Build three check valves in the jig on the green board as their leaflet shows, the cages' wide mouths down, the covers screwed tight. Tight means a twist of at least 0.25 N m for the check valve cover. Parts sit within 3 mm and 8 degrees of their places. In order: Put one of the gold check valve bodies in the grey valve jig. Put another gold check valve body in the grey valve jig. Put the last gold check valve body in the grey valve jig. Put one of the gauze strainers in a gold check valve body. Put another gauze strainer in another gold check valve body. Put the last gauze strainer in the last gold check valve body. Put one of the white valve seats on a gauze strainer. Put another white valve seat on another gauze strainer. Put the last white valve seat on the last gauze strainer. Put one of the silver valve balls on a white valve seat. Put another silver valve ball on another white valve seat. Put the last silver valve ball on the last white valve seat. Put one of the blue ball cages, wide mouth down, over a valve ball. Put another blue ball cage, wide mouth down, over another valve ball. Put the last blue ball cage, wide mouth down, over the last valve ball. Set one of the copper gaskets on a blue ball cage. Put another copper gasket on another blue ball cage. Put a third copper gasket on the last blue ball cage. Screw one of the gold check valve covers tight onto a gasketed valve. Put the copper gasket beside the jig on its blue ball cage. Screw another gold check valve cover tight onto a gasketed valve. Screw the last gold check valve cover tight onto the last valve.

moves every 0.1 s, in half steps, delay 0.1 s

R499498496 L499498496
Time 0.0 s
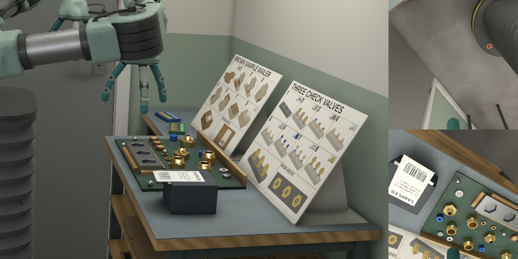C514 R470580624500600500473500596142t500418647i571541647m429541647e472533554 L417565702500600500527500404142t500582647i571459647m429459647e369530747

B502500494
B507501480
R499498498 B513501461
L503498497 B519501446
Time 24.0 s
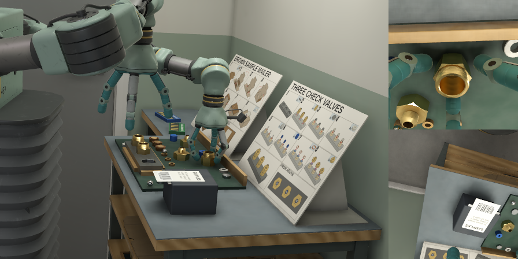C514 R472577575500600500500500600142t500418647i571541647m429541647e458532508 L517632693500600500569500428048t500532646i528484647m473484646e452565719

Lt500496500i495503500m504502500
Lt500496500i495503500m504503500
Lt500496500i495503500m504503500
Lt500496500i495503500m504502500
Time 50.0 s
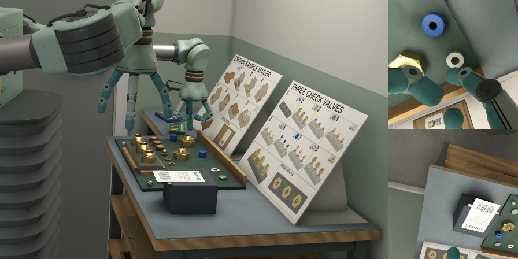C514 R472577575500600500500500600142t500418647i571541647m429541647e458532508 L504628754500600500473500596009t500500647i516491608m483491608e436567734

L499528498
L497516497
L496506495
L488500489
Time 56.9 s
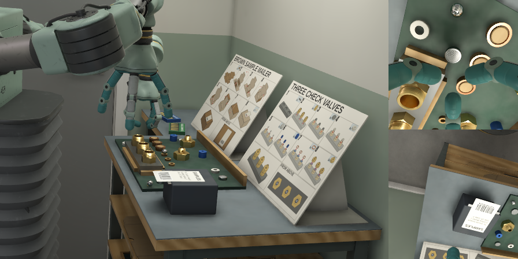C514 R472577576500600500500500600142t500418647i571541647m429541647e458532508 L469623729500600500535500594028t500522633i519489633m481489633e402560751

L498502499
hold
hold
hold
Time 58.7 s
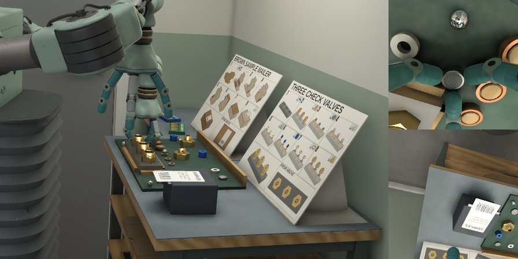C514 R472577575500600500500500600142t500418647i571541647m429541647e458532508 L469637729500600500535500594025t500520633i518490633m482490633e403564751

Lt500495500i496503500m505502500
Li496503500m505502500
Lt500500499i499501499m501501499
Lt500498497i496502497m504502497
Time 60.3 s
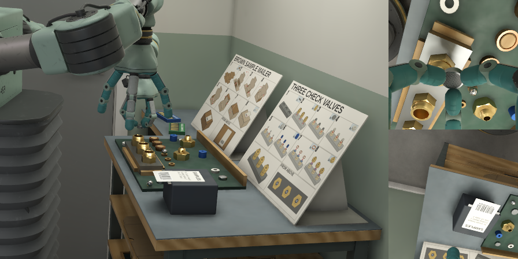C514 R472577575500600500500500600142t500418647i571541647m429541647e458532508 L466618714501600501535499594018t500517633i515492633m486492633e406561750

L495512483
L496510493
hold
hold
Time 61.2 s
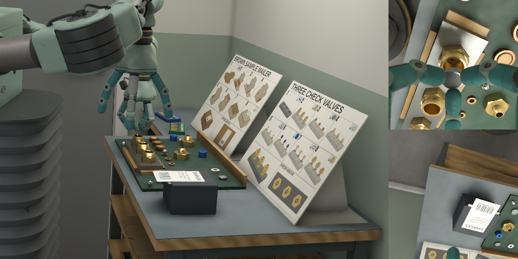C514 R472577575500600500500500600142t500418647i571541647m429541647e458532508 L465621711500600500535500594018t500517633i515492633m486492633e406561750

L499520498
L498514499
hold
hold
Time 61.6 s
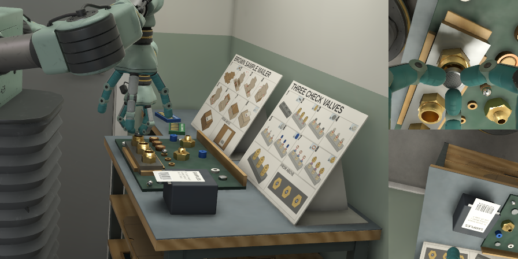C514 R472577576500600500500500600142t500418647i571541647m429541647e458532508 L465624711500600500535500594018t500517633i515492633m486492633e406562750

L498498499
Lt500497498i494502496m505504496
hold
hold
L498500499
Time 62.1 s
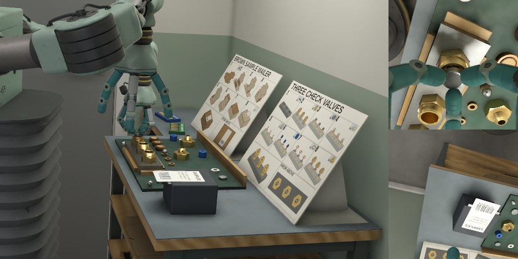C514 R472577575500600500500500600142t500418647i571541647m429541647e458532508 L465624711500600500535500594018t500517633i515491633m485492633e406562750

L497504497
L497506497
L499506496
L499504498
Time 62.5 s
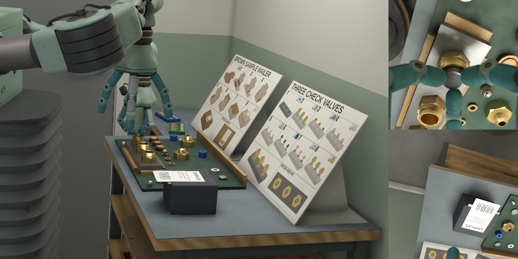C514 R472577575500600500500500600142t500418647i571541647m429541647e458532508 L465625711500600500535500594018t500517633i514491633m485492633e406562750

hold
hold
hold
Lt500497499i496502498m504502497
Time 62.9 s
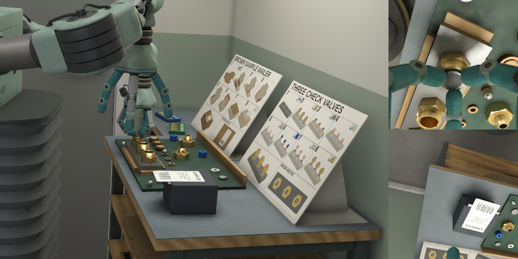C514 R472577576500600500500500600142t500418647i571541647m429541647e458532508 L465625711500600500535500594018t500517633i515491633m485492633e406563750

Lt500499499i499501499m502501499
Lt500501500i501500500m499500500
L497494497t500502500i502499500m498499500
L499482496t500504500i503498500m496498500
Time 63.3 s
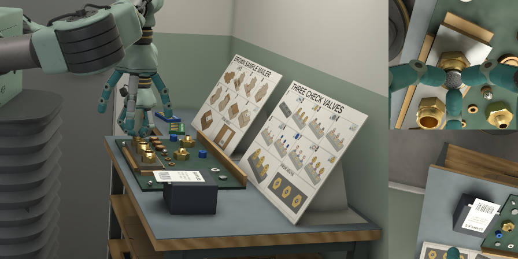C514 R472577575500600500500500600142t500418647i571541647m429541647e458532508 L465625711500600500535500594019t500518633i515491633m484492633e406563750

L499468490t500504500i504498500m496497500
L509460466i503498500
L519458434
L532464400t500500499
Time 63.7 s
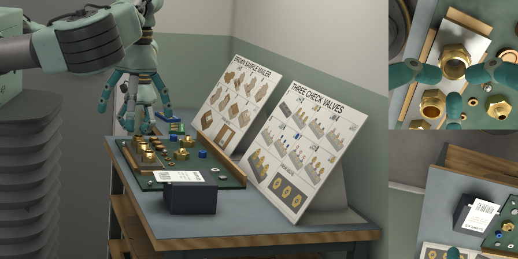C514 R472576576500600500500500600142t500418647i571541647m429541647e458532508 L466621707500600500535500594028t500522633i519489633m481490633e410562749

L539472375
L543482359
L545490352
L545496350
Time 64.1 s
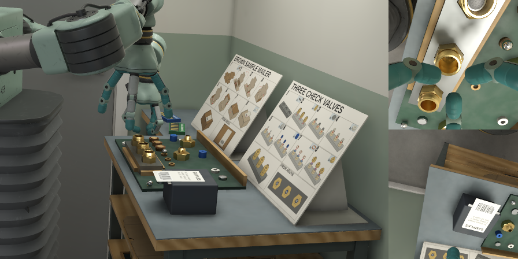C514 R472577575500600500500500600142t500418647i571541647m429541647e458532508 L473618687500600500535500594028t500522632i519489633m481489633e427566740

L545502352
L545508352
L544516354
L542526361
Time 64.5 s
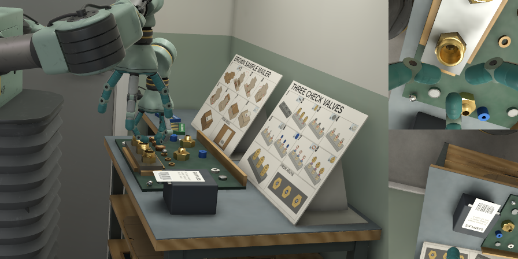C514 R472577575500600500500500600142t500418647i571541647m429541647e458532508 L481619664500600501535499594028t500522632i519489633m481489633e446570724

L538534377
L526540409
L516540446
L506530476
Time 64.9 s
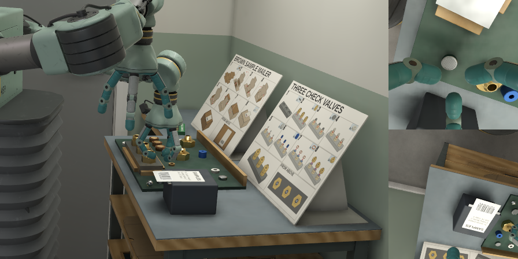C514 R472577575500600500500500600142t500418647i571541647m429541647e458532508 L486625648500600501535499594028t500522632i519489633m481489633e455575710

L500516492
hold
hold
hold
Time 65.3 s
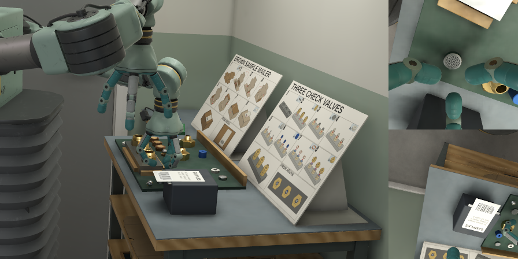C514 R472577575500600500500500600142t500418647i571541647m429541647e458532508 L486627647500600500535500594028t500522632i519489633m481489633e455576709

hold
hold
hold
L499498502
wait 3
L496516501
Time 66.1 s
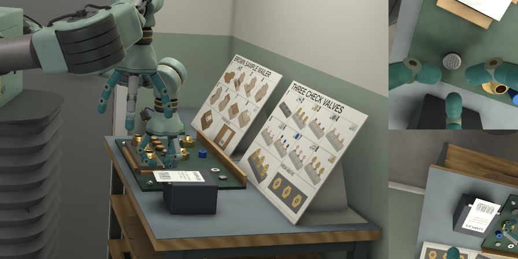C514 R472577575500600500500500600142t500418647i571541647m429541647e458532508 L486627647500600500535500594028t500522632i519489633m481489633e455577710

L496534499
L496548499
L496548499
L498540499
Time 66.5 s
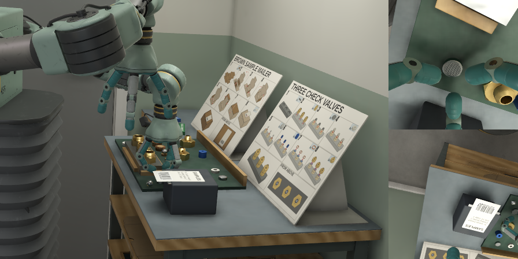C514 R472577575500600500500500600142t500418647i571541647m429541647e458532508 L486633647500600500535500594028t500522632i519489633m481489633e454580709

L498528501
L498516501
hold
hold
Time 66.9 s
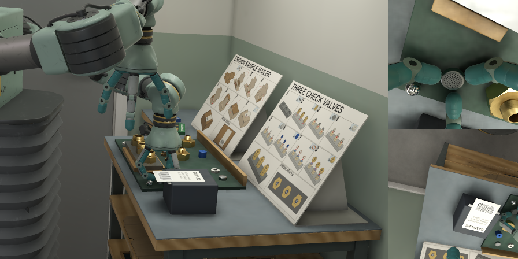C514 R472577575500600500500500600142t500418647i571541647m429541647e458532508 L486637647500600500535500594028t500522632i519489633m481489633e453583709

hold
L498498499
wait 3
Lt500495500i496502500m505502500
hold
Li496503500m505502500
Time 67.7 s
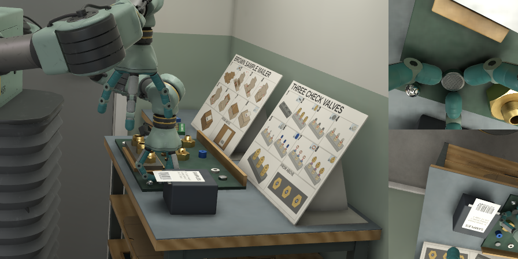C514 R472577575500600500500500600142t500418647i571541647m429541647e458532508 L486638647500600500535500594021t500518632i517490633m484491633e453583709

Lt500496500i496503500m505503500
Lt500502500i496503500m500500499
Lt500500499i498501498m503502498
Lt500498498i495502496m505503496
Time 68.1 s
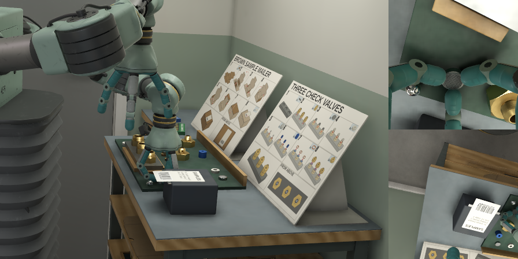C514 R472577575500600500500500600142t500418647i571541647m429541647e458532508 L486637647500600500535500594018t500518633i514492633m485491633e453583709

hold
L498494501i497501498
L498486501t500498499i498501499m503502498
L497470503
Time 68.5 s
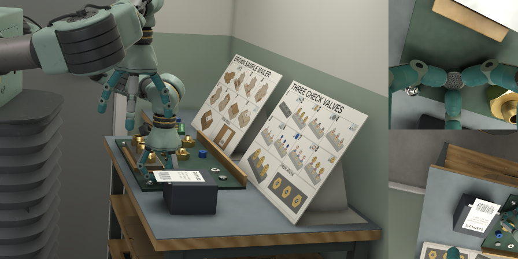C514 R472577575500600500500500600142t500418647i571541647m429541647e458532508 L486637647500600500535500594018t500518632i514492632m485491633e453583709

L496450509
L489432528
L479418558
L467414588
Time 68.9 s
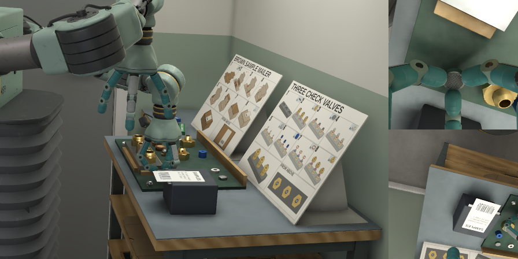C514 R472577575500600500500500600142t500418647i571541647m429541647e458532508 L485629650500600500535499594018t500518632i514492632m485491633e453577713

L457422612
L453436628
L451448635
L449462637
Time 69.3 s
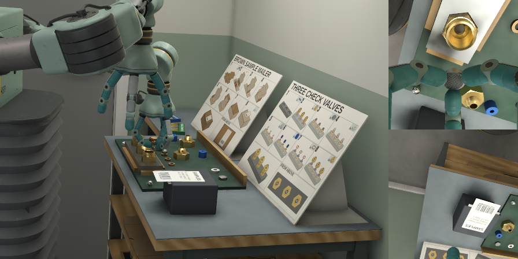C514 R472577575500600500500500600142t500418647i571541647m429541647e458532508 L479618669501600500535500594018t500518632i514492632m485491633e442569728

L451476635
L456494616
L465514589
L477524557
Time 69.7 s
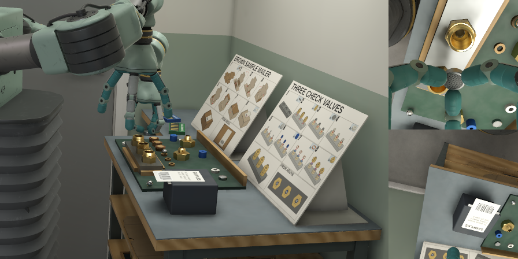C514 R472576576500600500500500600142t500418647i571541647m429541647e458532508 L472616688501600500535500594018t500518632i514492632m485491633e426565741

L487526529
L495520512
hold
hold
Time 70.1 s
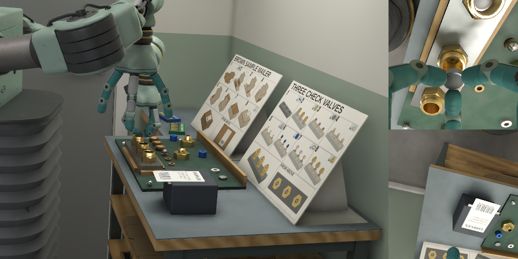C514 R472577575500600500500500600142t500418647i571541647m429541647e458532508 L470620692500600500535500594018t500518632i514492632m485491633e422566743

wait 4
L497498497
L498496494
hold
L499496496
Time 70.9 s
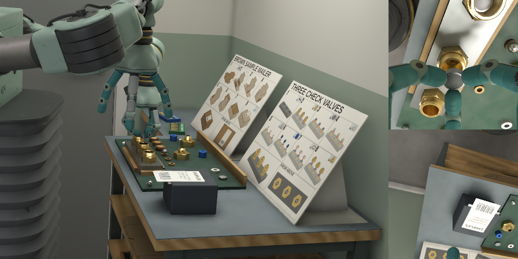C514 R472577575500600500500500600142t500418647i571541647m429541647e458532508 L470620692500600500535500594018t500518632i514492632m485491633e422566743

hold
hold
L498506499
L495514497
L495520497
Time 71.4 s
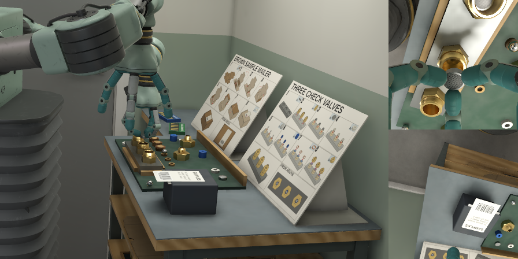C514 R472577575500600500500500600142t500418647i571541647m429541647e458532508 L470621692500600500535500594018t500518632i514492632m485491633e422566743

L495518497
L498512499
hold
hold
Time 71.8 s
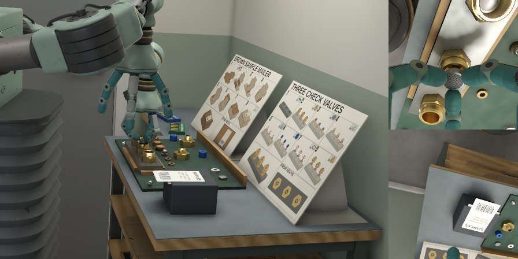C514 R472577575500600500500500600142t500418647i571541647m429541647e458532508 L470624692500600500535500594018t500518632i514492632m485491633e422568743

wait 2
L499500498
L499504498
L499506498
L498506499t500498498i499501499m504503497
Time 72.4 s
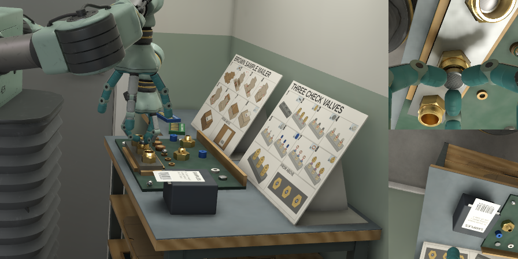C514 R472577575500600500500500600142t500418647i571541647m429541647e458532508 L470625692500600500535500594018t500518632i514492632m485491633e422568743

L498504499
hold
hold
hold
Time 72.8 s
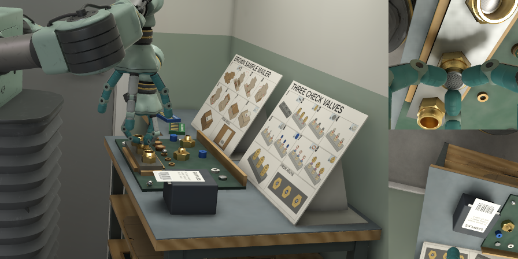C514 R472577575500600500500500600142t500418647i571541647m429541647e458532508 L470625692500600500535500594018t500518632i515493632m486491632e422568743

Lt500498499i499500500m502502498
Lt500499500m501501500
Lt500501500i501500500m499500500
L498494499t500503500i502499500m498499500
L499484498t500504500i503498500m497498500
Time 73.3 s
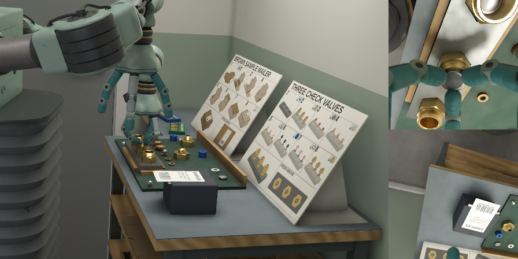C514 R472577575500600500500500600142t500418647i571541647m429541647e458532508 L470625692500600500535500594019t500519632i515492633m485492632e422568743

L503470495i504497500m496498500
L525460485500498500500
L552458471
L585464455500496500500
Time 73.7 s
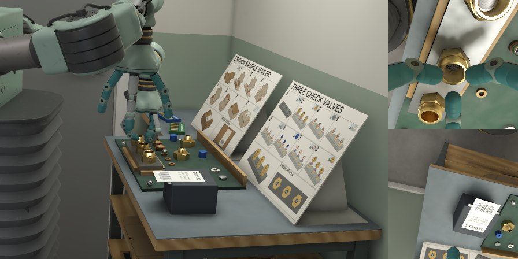C514 R472577576500600500500500600142t500418647i571541647m429541647e458532508 L472622691500600500534500594027t500522632i519490633m482490632e425567741

L608472442500496500500
L623480434500494500500
L628488430500494500500
L630494430500494500500
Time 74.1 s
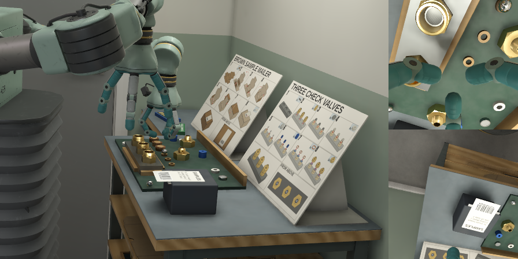C514 R472577575500600500500500600142t500418647i571541647m429541647e458532508 L489618682500600500532500595028t500522632i519489633m481489632e441566730

L630502432501494498500
L632508431501494498500
L628516432501494498500
L621526436499494498500
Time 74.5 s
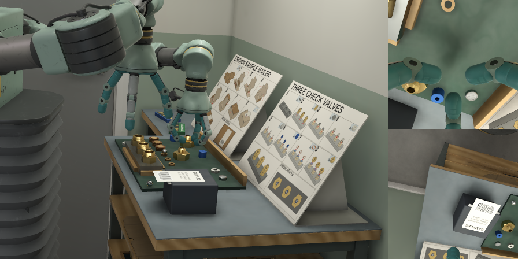C514 R472577575500600500500500600142t500418647i571541647m429541647e458532508 L509618672499600500529500596028t500522632i519489633m481489632e456566713

L606536443
L576540460
L543542475501498498500
L518530491
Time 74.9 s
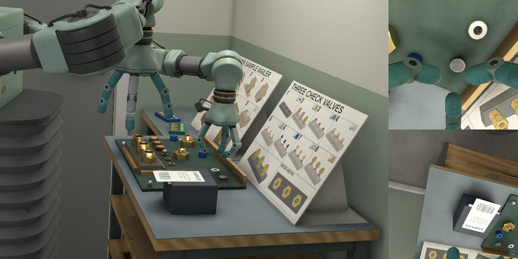C514 R472577575500600500500500600142t500418647i571541647m429541647e458532508 L526624663499600500527501596028t500522632i519489633m481489632e464567697

hold
hold
hold
hold
